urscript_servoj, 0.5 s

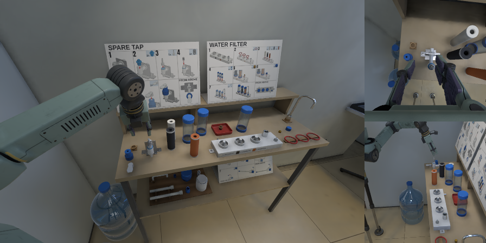R joints -65 106 68 115 84 88 -56, 718 27 165, 39 -1 -92, 3 -100 2, 48. Torso joints 571. Base. Camera 241 -22 518, 80 -20 -57, -25 -97 0
servoj([-1.1414, 1.8534, 1.1868, 2.0076, 1.4676, 1.5407, -0.9764])
rq_move(153)
set_torso([0.571])
set_base([0.000, 0.000, 0.0000])

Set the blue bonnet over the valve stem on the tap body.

servoj([-1.0546, 1.8050, 1.3698, 1.6731, 1.3540, 1.6903, -0.7943])
